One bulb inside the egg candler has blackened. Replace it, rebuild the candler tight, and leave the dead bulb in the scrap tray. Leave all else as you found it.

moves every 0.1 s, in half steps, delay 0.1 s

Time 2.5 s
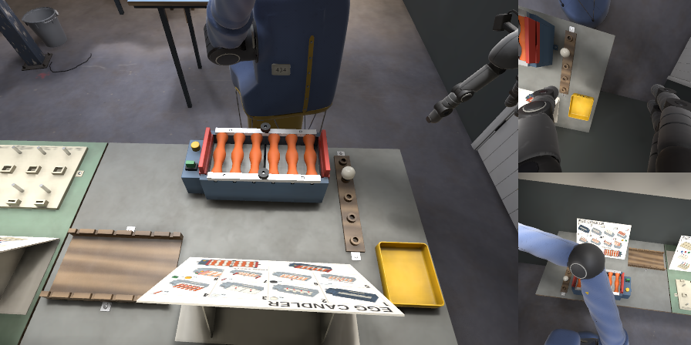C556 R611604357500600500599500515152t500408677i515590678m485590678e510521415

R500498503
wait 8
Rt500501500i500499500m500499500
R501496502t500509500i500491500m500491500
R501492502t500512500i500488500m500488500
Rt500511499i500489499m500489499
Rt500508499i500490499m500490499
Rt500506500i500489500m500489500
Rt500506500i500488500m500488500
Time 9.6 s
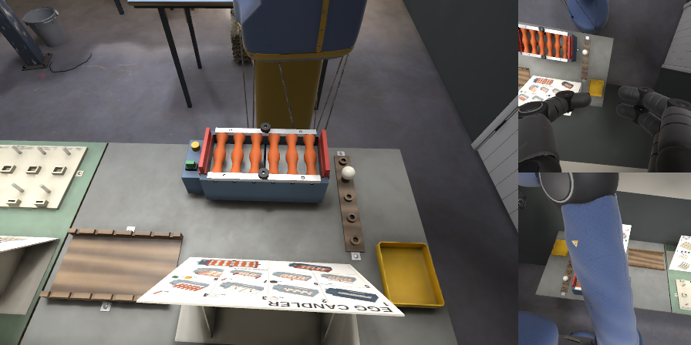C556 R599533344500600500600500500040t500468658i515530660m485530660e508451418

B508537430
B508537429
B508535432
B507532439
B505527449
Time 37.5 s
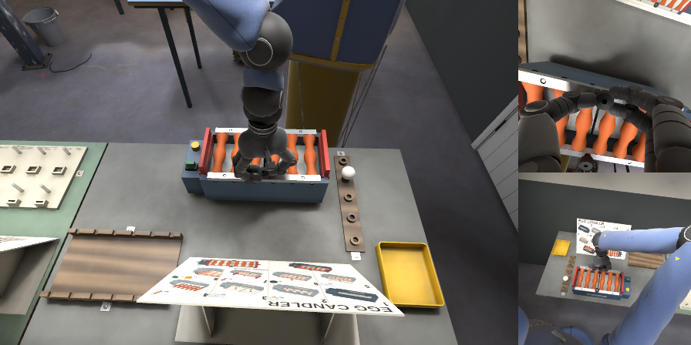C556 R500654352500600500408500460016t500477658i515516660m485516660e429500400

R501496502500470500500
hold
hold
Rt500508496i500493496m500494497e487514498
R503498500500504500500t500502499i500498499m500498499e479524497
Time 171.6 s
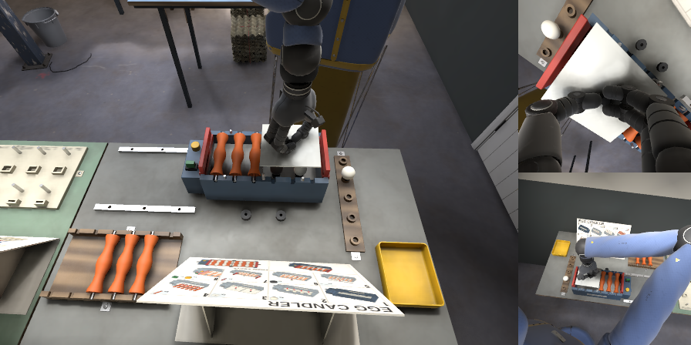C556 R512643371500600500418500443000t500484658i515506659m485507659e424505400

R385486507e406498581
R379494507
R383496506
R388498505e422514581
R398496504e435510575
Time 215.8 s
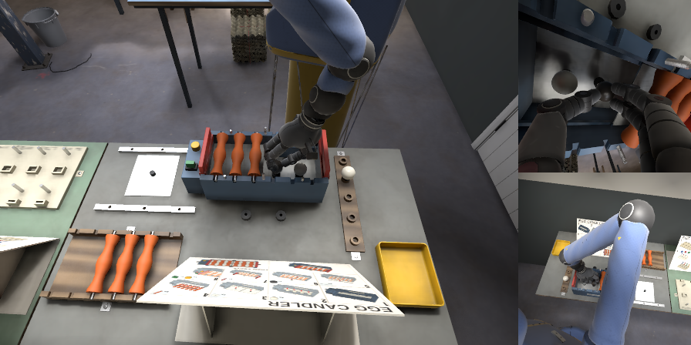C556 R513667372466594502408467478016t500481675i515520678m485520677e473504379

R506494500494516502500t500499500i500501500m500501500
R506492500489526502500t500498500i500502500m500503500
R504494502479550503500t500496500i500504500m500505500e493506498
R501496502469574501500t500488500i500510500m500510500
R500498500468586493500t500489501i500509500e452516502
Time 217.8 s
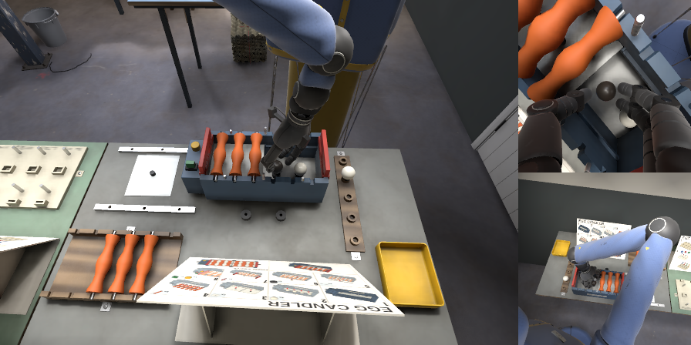C556 R512668371474597501571518568042t500467676i515531678m485532678e451517380

R494518502
R494516502
R498510501
R501508502
hold
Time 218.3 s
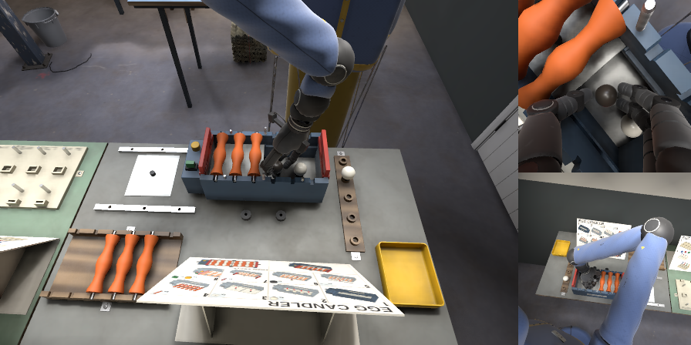C556 R510672371474596501570519569042t500467676i515531678m485532678e451520378

hold
hold
Rt500505500i500496500m500495500
hold
Rt500505500i500496500m500495500
Rt500505500i500496500m500495500
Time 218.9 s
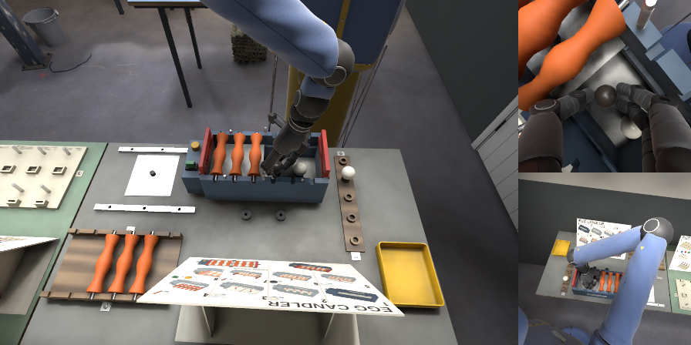C556 R510672371474596501570519569033t500472677i515527678m485528678e451520378

Rt500499500i500496500m500499500
Rt500501499i500500501m500498499
Rt500506498i500498499m500495498
Rt500511497i500495498m500493498
R503498500501496502500t500512497i500493498m500491498
R503498500506484500500i500493498
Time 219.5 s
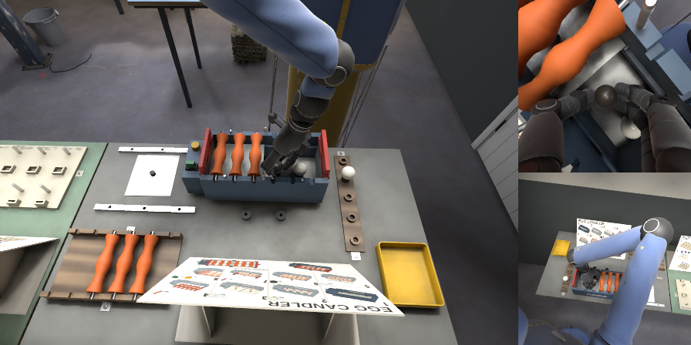C556 R510672371473596501569518570030t500474676i515526678m485527678e451520378

R503498500508472501500i500492498
R501496502510462499500m500490497e504490502
R503492503510462499500
R503486503507476499500
R501478502503492500500
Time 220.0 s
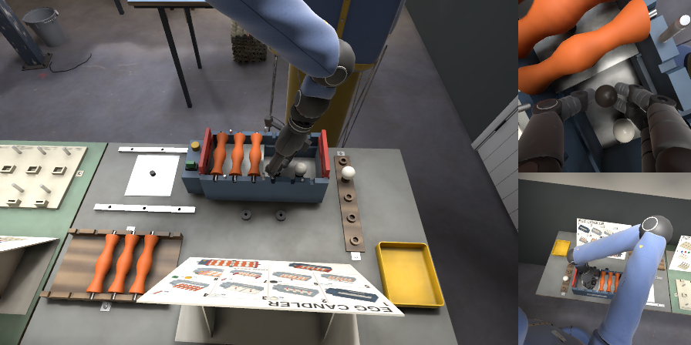C556 R511671371474596501547512588030t500474676i515526678m485526678e452517379

R503472500
R503466500
R503458500
R503456500
R503474503
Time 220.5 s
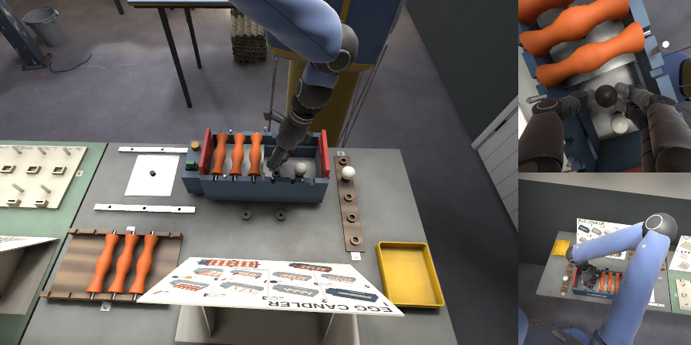C556 R511662371474596501546512588030t500474676i515526678m485526678e450510383

hold
hold
hold
hold
hold
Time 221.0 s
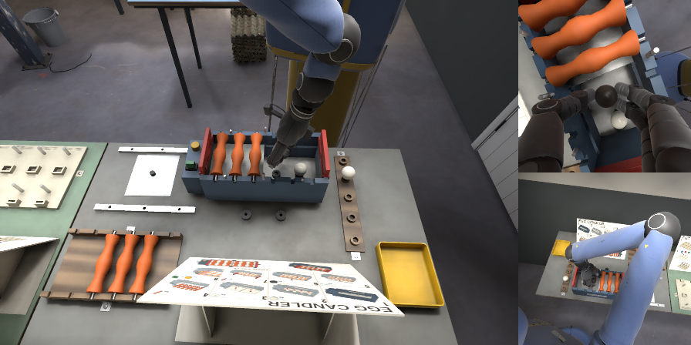C556 R511660371473596501546512588030t500474676i515526678m485526678e450510383

R503496500
hold
hold
R504462502e497470518
R504424502e493442535
R511396501500494500500e490428546
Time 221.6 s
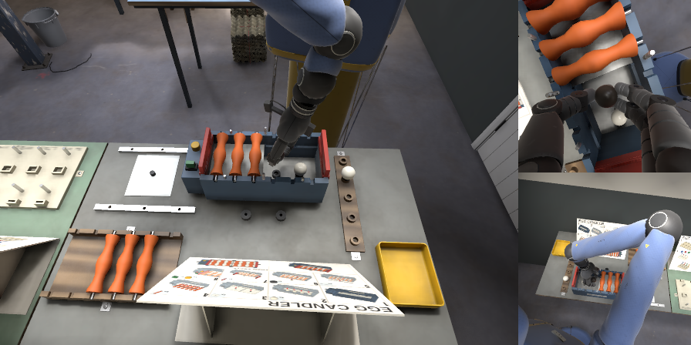C556 R511652371473596501546512588030t500474676i515526678m485526678e450503387

R526392493500484497500e497428548
R561422482500458494500e522446526
R596460470499432493500e550472499
R613488463496420495500e564490482
R615496462493418498500e565496481
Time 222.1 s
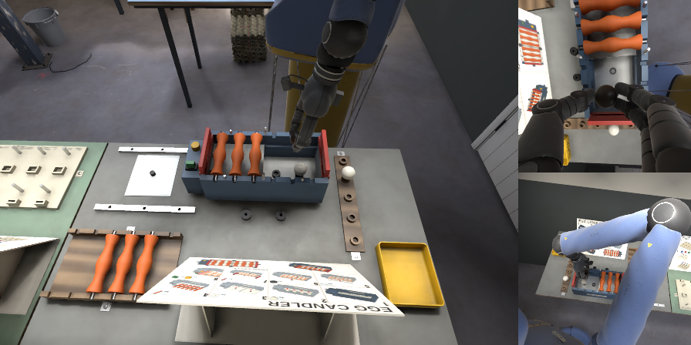C556 R529636365480597489502512599030t500474676i515526678m485526678e460490391

R612500461492416499500e565498481
R609502461489416502500e565500481
R604504452487418506500e565504481
R600508445485418510500e564510482
R594512435482418513500e561514482
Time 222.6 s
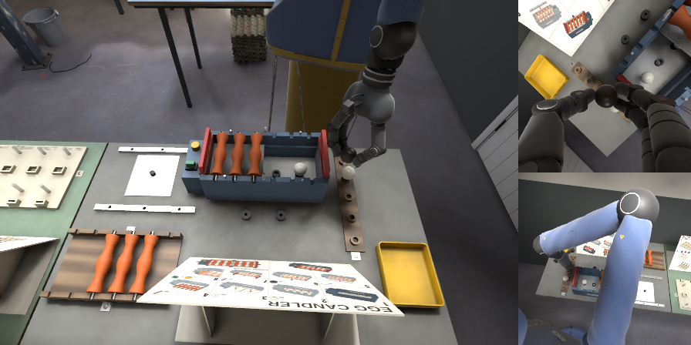C556 R558637351492594468431518570030t500474676i515526678m485526678e481489386

R588516427479420515500e558516482
R584518420478422517500e558520482
R580524415476424521500e557524480
R572532409476434521500e557534477
R562542407479446518500
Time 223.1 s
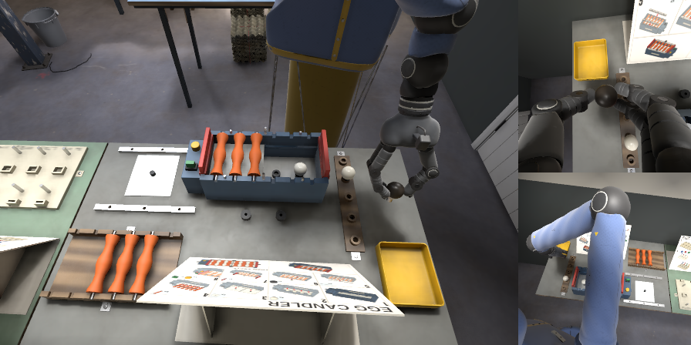C556 R582644325505586448400505500030t500474676i515526678m485526678e499494381

R545550408485464513500
R529552417490480506500
R516548430e487580458
R510542447e459598453
R503530463e459584464
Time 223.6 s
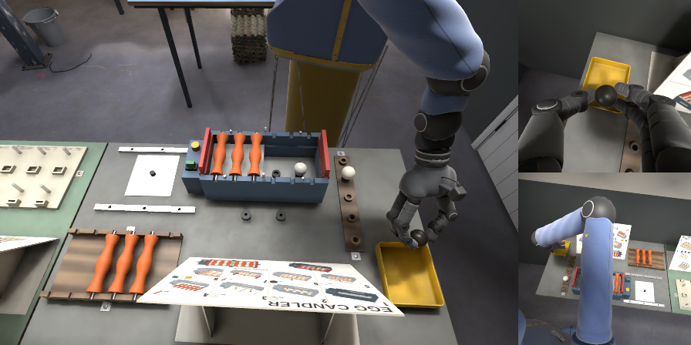C556 R589657305508583445401500486030t500474676i515526678m485526678e502513372

R502518477e472558477
R502508490e476542484
Re480532489
R500500500e479528491
Re479526491
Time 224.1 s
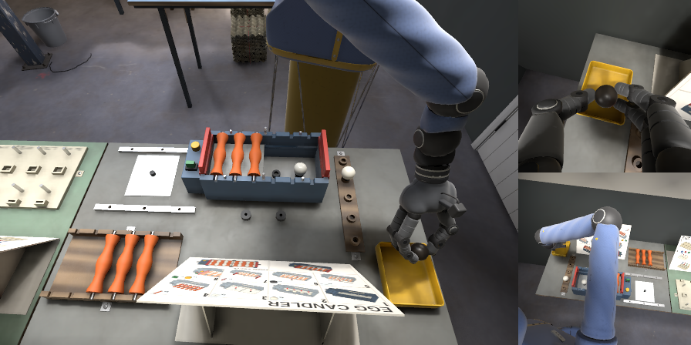C556 R589659303508583444401500486030t500474676i515526678m485526678e496523368

hold
hold
hold
hold
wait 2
R498500501
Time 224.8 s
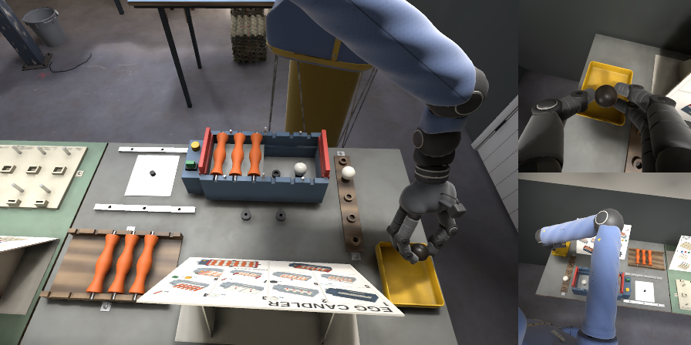C556 R589659303508583444401500486030t500474676i515526678m485526678e495525367

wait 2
R500496503
hold
R501500502
R505516496
R506532492e490554485
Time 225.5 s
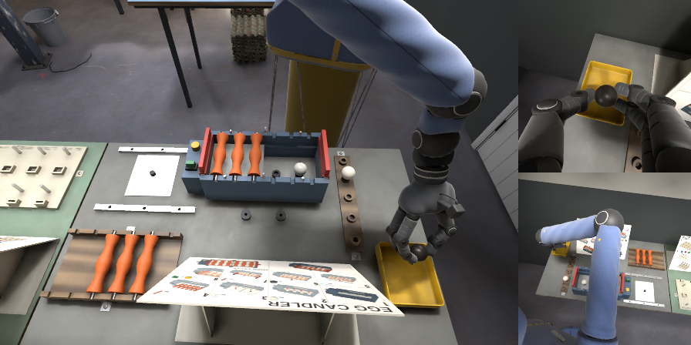C556 R589661302508583444401500486030t500474676i515526678m485526678e495526367

R508542488500498500500e480578480
R505544485e491568484
R505540490
R505532496
R503524500e499534493
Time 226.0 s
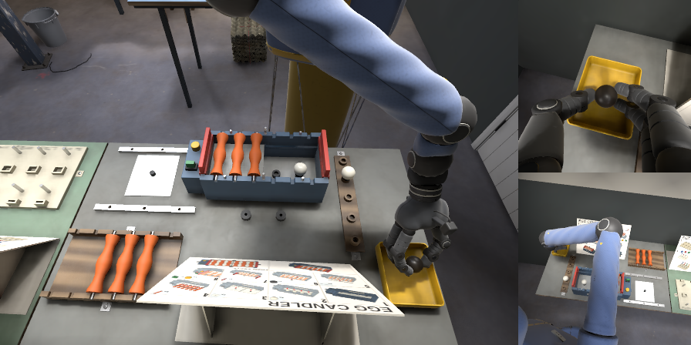C556 R590673299508583444401500485030t500474676i515526678m485526678e494541363

R503516500e489538494
R501508502e486528496
R498502501
hold
hold
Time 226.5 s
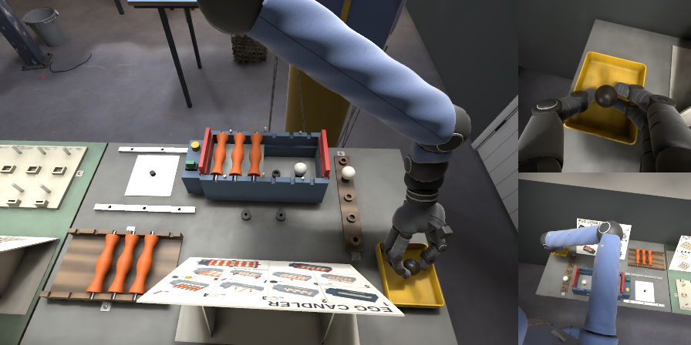C556 R590675299508583444401500485030t500474676i515526678m485526678e492545363

Rt500507498i500494498m500493498
Rt500502499i500498499m500498499
Rt500499500i500501500m500501500
Rt500498500i500502500m500502500
Rt500497500i500503500m500503500
Rt500496500i500504500m500504500
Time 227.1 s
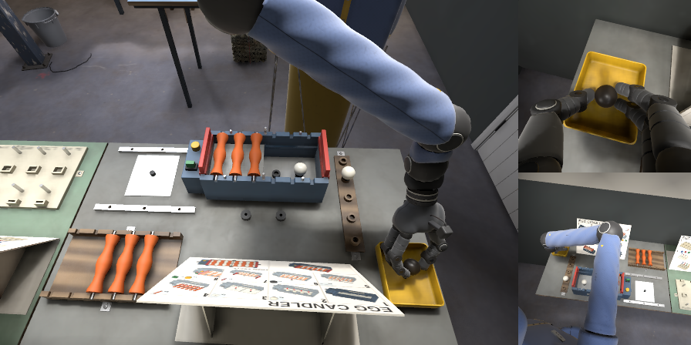C556 R590675299508583444401500485034t500471676i515528678m485528678e492545363

Rt500496500i500504500m500504500
Rm500502500
hold
hold
hold
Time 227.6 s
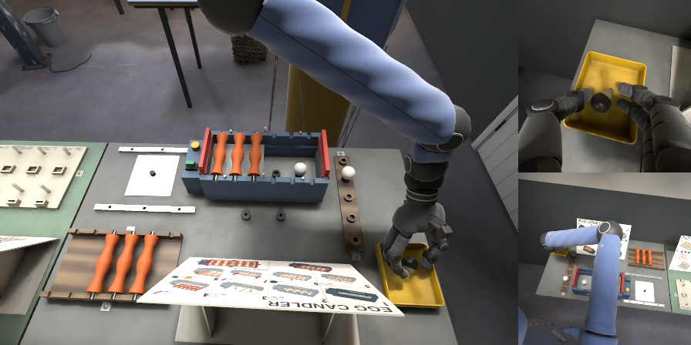C556 R590675299508583444401500485043t500467677i515532678m485532678e492545363

R501496502
R500494503
R498480510
R497462518500502500500
R498438531502508496500
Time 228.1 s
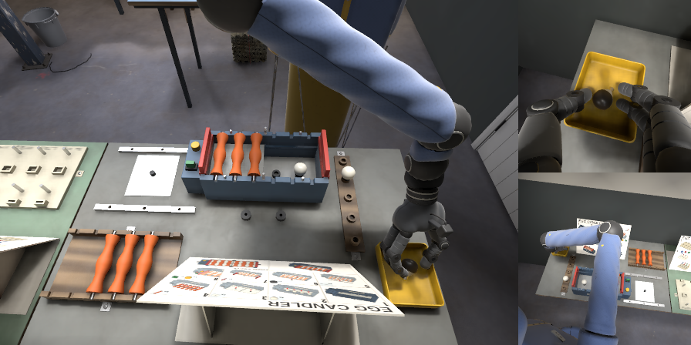C556 R590671301508583444401500486043t500467677i515532678m485532678e491542363

R497424539506518489500
R496422541513542478500
R496426538519566467500
R497430537523576462500e479496503
R495434536521580463500
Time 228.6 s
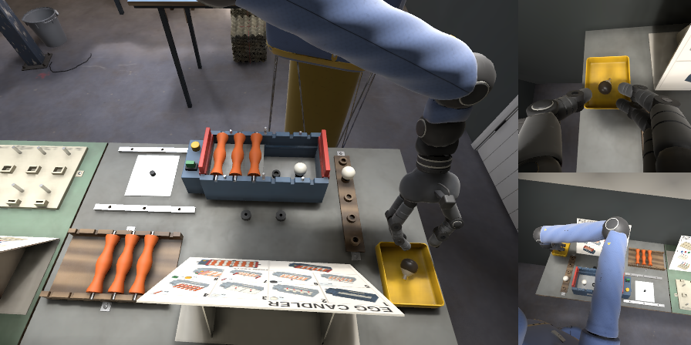C556 R589653310506587451405520524043t500467676i515532678m485532678e484536365

R491442542519582467500
R489454549519582470500
R482470553519580473500
R477482556517578474500e490482506
R474490559516576478500e489470509
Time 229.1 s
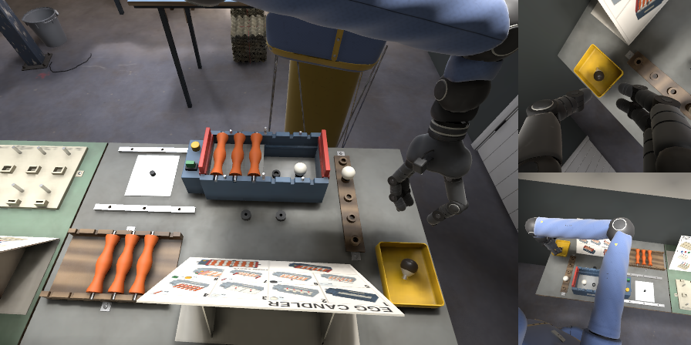C556 R584641324501594465465533587043t500467676i515532678m485532678e480534366

R474494562516576481500e492468509
R471498562514578483500e489470509
R470498563514580485500e491458513
R471500565514580485500e491462513
R473500563514580488500e492458515
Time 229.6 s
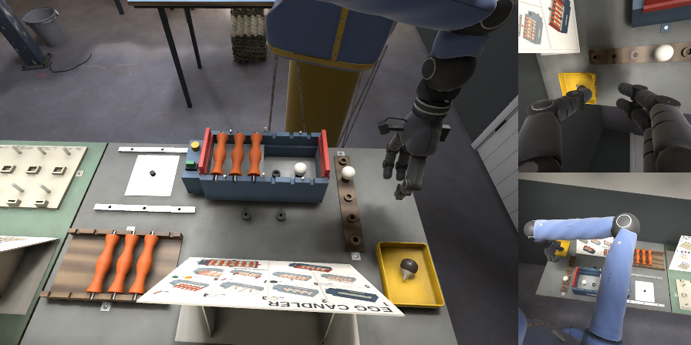C556 R576640342496597477539523589043t500467676i515532678m485532678e478524370

R471500562513580491500e488474510
R471498562512580492500e491470513
R470498563510580494500e486478512
R471500565510582496500e485488507
R473504563510584499500e492480509
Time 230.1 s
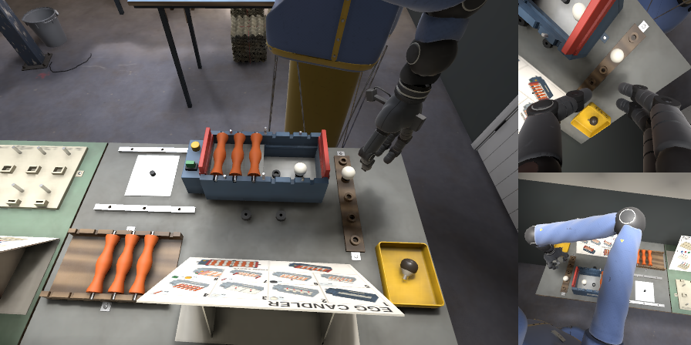C556 R568640357492599489588512546043t500467676i515532678m485532678e475516373

R477518549503586503500e506496500
R488534535498586507500e525510492
R497550521495578510500e558484497
R501554507491570511500e579470503
R503554503489550512500e569500494
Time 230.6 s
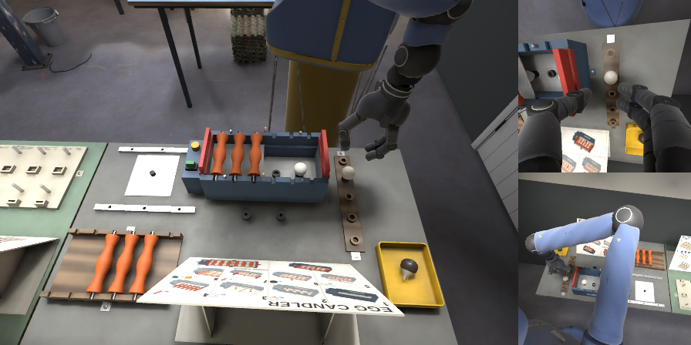C556 R563651367482598497592516464043t500467676i515532678m485532678e486511373

R504552502491530511500e555528484
R503542500494514508500
R501528502498504507500
R500514503
R500504503
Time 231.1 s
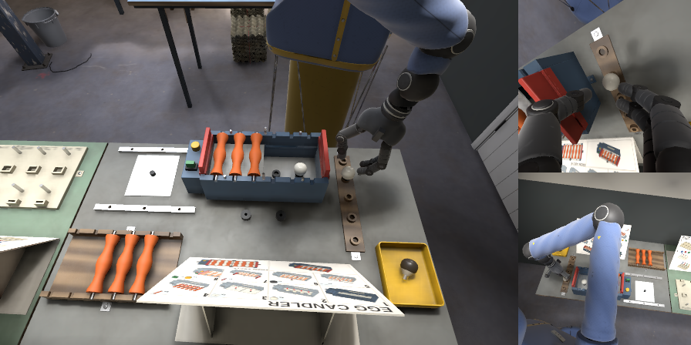C556 R564661367474596496584521450043t500467676i515532678m485532678e497517370

R500500503
hold
hold
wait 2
R504518502
R507538502
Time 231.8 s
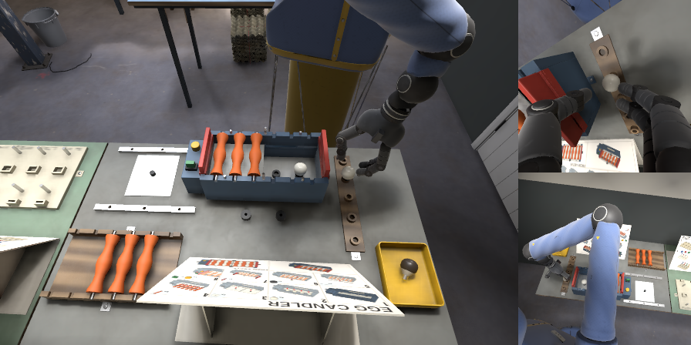C556 R564662367474596496584521451043t500467676i515532678m485532678e497519369

R506544500
R504540502498498501500
R501532502
R501522502e505514496
hold
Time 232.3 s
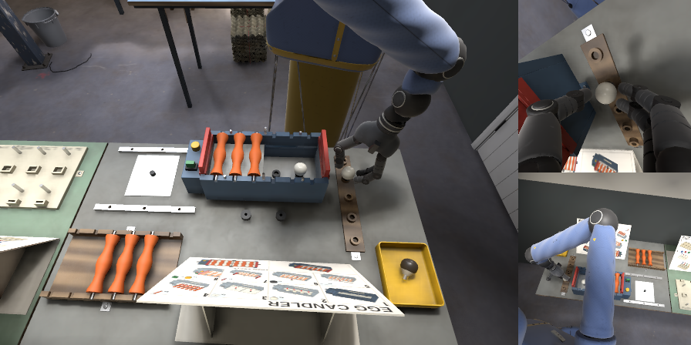C556 R564673367473596496585521451043t500467676i515532678m485532678e501526367

hold
R501498502
hold
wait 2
Rt500505500i500495500m500495500
hold
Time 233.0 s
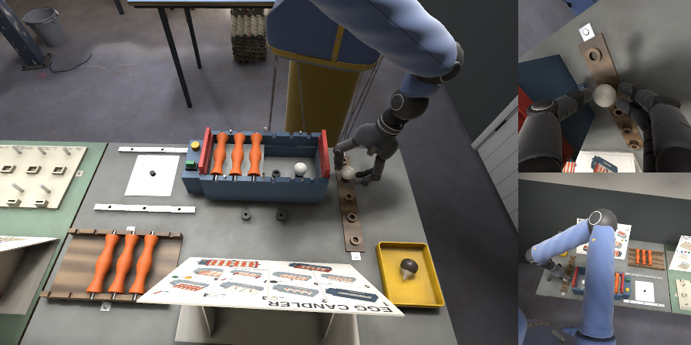C556 R564674367473596496585521451038t500469676i515530678m485530678e501526367

Rt500505500m500495500
Rt500505500i500495500m500495500
Rt500499500m500494500
Rt500502499i500499499m500498499
Rt500507498i500497499m500496498
Rt500512496i500495498m500494497
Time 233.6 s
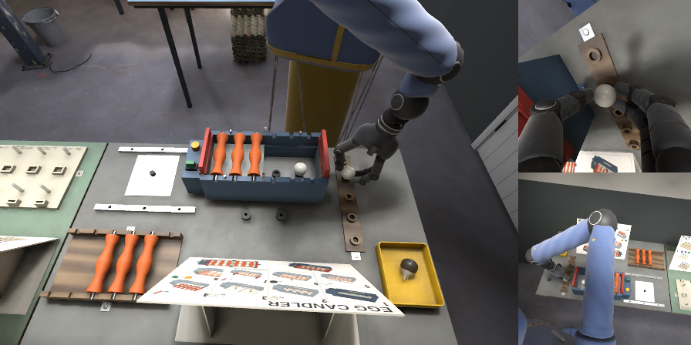C556 R564674367473596496585521451033t500471677i515526678m485526678e501526367

R501494502t500512496i500493498m500492497
R501484502i500492498
R500474503m500491498
R500470503t500509498
R501464502
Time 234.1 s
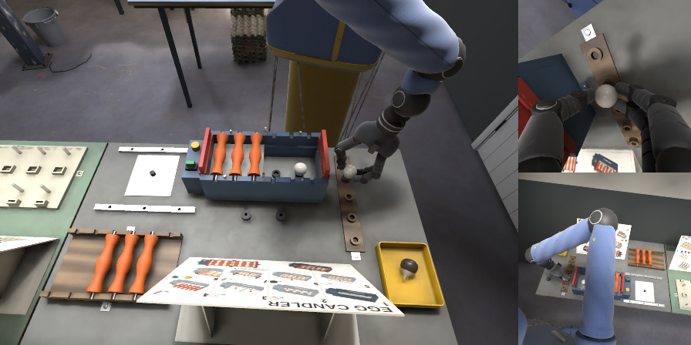C556 R564670367473596496585521451030t500474676i515526678m485526678e500523368

R501456502
R501462502
R501480502
Re501494502
hold
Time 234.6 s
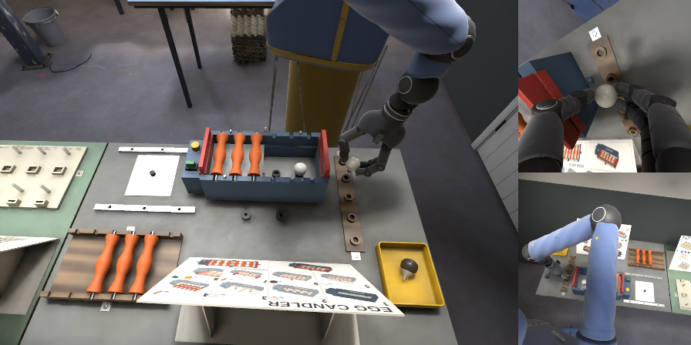C556 R564662367474596496585521451030t500473676i515526678m485526678e498518370

hold
R500474503502502493500
R500444503501504486500
R496414501502506477500
R491398502503506473500e376456533
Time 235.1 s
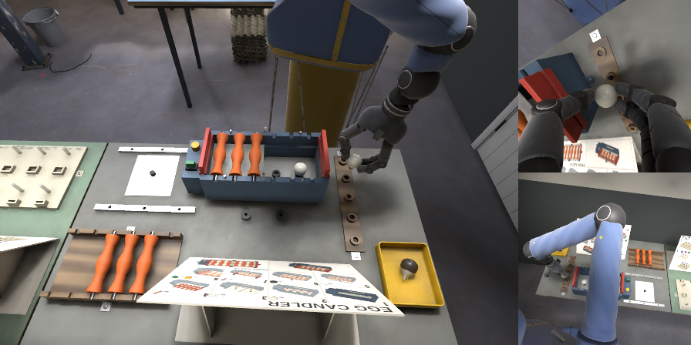C556 R565655367480598497585515450030t500473676i515526678m485526678e485513373

R469398503506508476500e366456544
R441410506506508482500e363466550
R412446508503508495500e386476546
R390480510502508509500e414482538
R384496510502508514500e432486535
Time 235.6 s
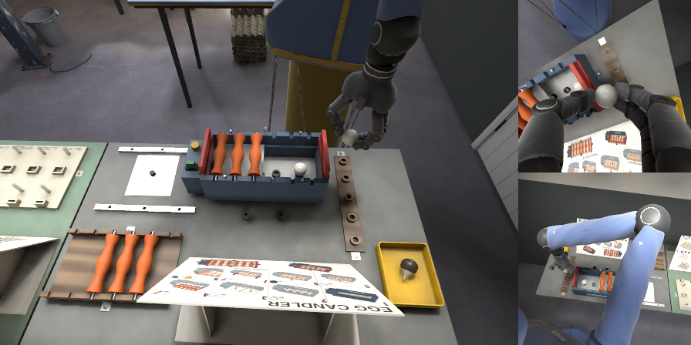C556 R545634369493600500582505443030t500473676i515526678m485526678e454503385

R384498510500508516500e436484536
R381500513500508516500e439486537
R386510512500508516500e451486532
R410542509500508518500e499482511
R440578504500508518500e535506480
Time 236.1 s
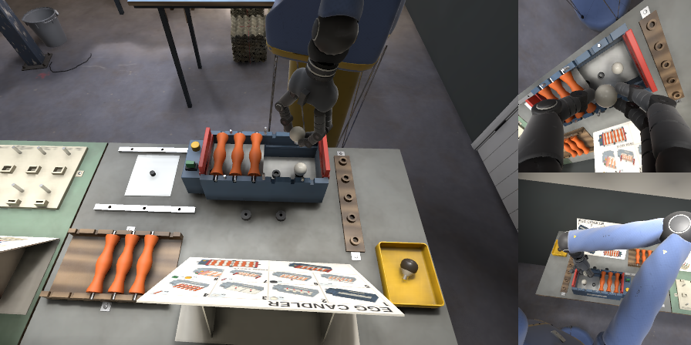C556 R517636371482598501577514438030t500473676i515526678m485526678e442498393

R473594502499506514500e539542456
R493594501499504508500e531564450
R500582503500502506500
R500566503
R503544503
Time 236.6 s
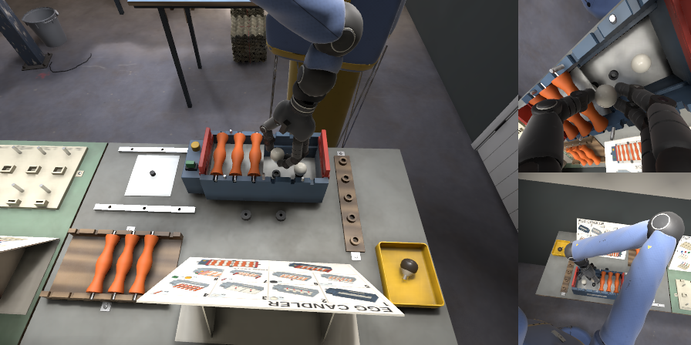C556 R510661372473596502573522435030t500473676i515526678m485526678e449512382

R503526503
R503512503
R503504500
R503500500
hold
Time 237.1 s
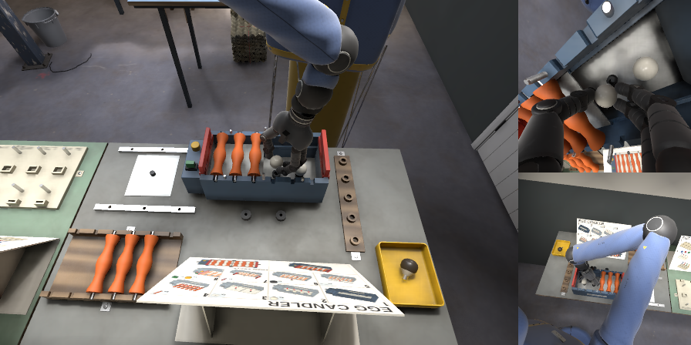C556 R510666372473596502573522435030t500473676i515526678m485526678e450516381

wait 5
R504498502
hold
hold
hold
R503504500499498496500
R503510500496496493500
R500512503495494491500
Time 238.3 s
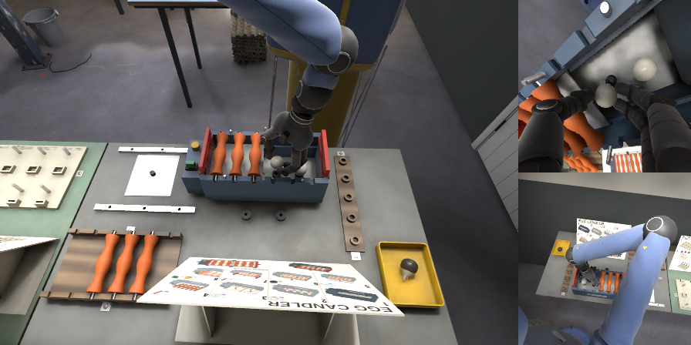C556 R511667372476597500574519436030t500473676i515526678m485526678e447517381

R501512504496494490500e467514510
R503514503e480512504
R503514500
R503512500
R503506500
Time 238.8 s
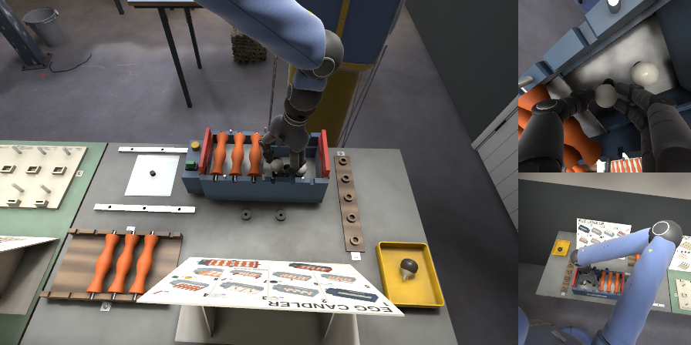C556 R511671372480598498577514437030t500473676i515526678m485526678e444520381

R501504502500502500500
R503502500500506500500
R503502500500514500500t500511496i500495499m500493498
R503504500498524501500
R503504500500532500500
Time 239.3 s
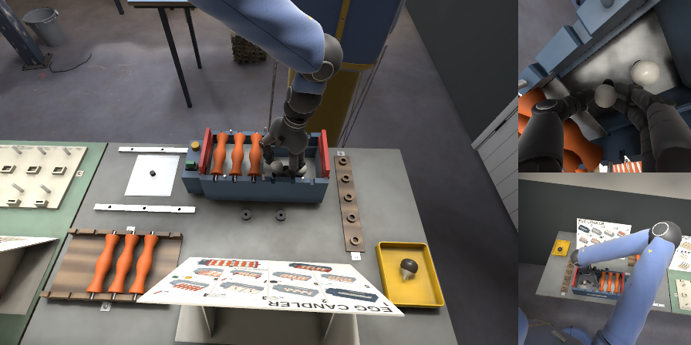C556 R511672372480598499571514431030t500472676i515525677m485525678e443522381

R503502500500536500500
R503502500500524500500
hold
R504502502
Re507500496
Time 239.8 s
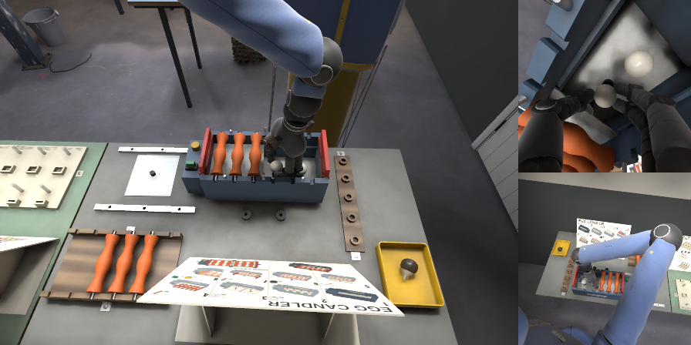C556 R511672372481598503557514419030t500472676i515525677m485525678e441524381

hold
hold
R504496502
R504492502
R504492502
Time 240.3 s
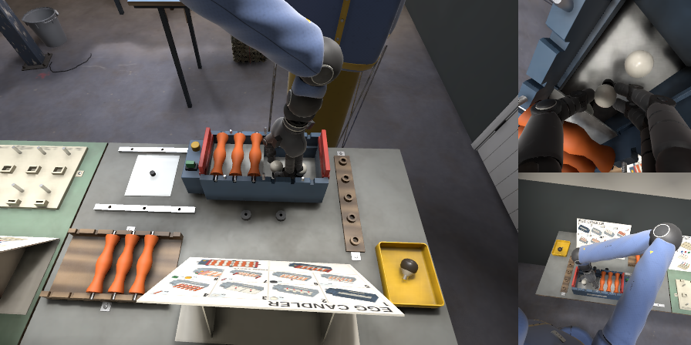C556 R511672372481598503557514419030t500472676i515525677m485525678e441523381

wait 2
Rt500506498i500497499m500496499
Rt500500499i500499500m500499500
R504492502t500498500i500501500m500501500
R504490502t500499500i500501500
R503488500500500497500
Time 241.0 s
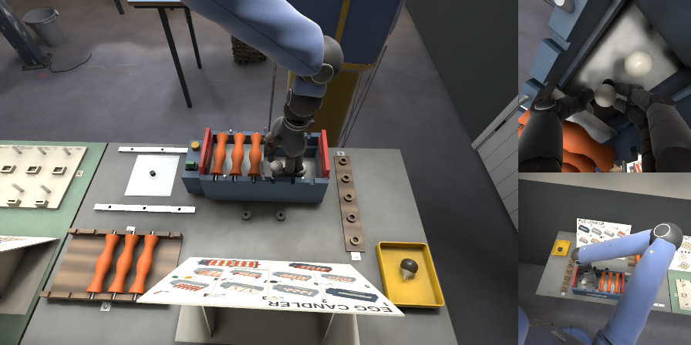C556 R511671372481598503557514419033t500471676i515526678m485527678e442522382

R503484500
R503482500499500496500t500501500
R504482502500498494500m500501500
R504488502503488497500i500501500e495488507
R506492500504470505500t500499500
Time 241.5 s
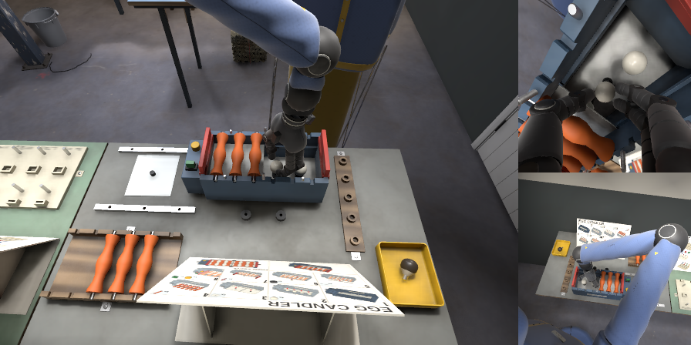C556 R511667372485599503559511420033t500471676i515526678m485527678e438519384

R508492501510442512500i500501500m500501500
R511492501516418515500e574476478
R510496499520408514500e574474481
R506498500522406510500e553480488
R501496502523408502500
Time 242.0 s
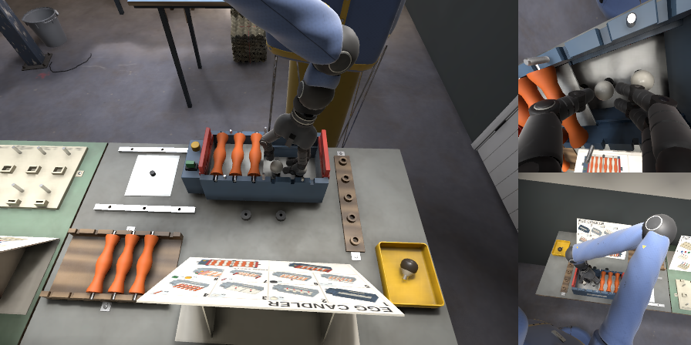C556 R513666372473596502593527476035t500470676i515527678m485528678e455513380

R498496501523410496500e497486508
R497498500519414491500
R498498501518418487500e457490521
R497496503515418484500
R497496500513416484500
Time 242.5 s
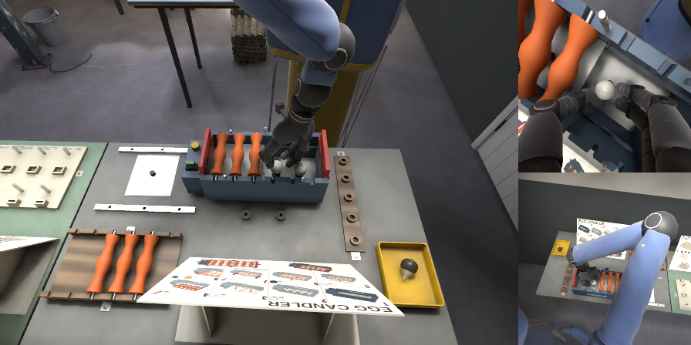C556 R512666372481598499575515564035t500470676i515527678m485528678e448509385

R497498500511416485500e444498527
R500498503509414489500
R503496503508412493500e475492517
R504498502508408501500
R507498499511406509500e535482491
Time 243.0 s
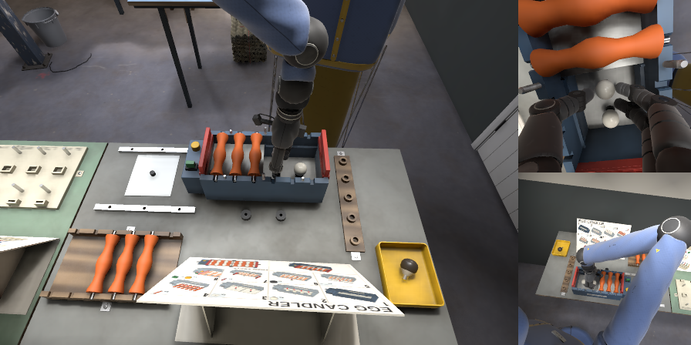C556 R511665372491600497511504599035t500470676i515527678m485528678e441507389

R510498499514406517500
R513500500518404521500e594474474
R513500502521406524500e614476473
R513500502525408526500e618480475
R513500502530408522500e609488480
